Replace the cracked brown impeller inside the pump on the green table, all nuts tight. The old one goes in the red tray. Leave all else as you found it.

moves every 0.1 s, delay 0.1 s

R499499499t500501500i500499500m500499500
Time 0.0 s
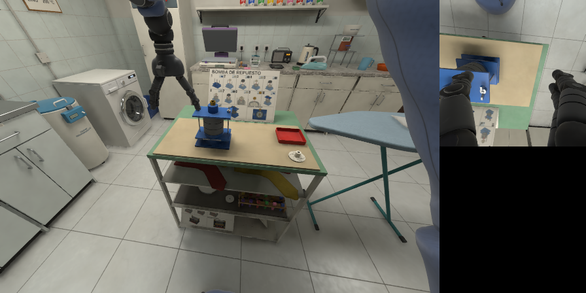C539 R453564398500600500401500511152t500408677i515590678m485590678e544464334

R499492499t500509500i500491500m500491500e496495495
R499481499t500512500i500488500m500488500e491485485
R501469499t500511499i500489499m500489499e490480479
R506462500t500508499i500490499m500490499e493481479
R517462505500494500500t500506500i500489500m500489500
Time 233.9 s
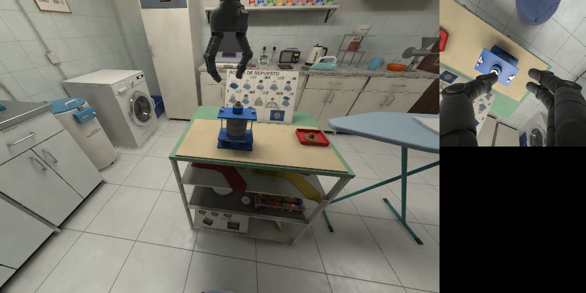C539 R505534391500600500406500466059t500458676i515540678m485540678e576438300

done
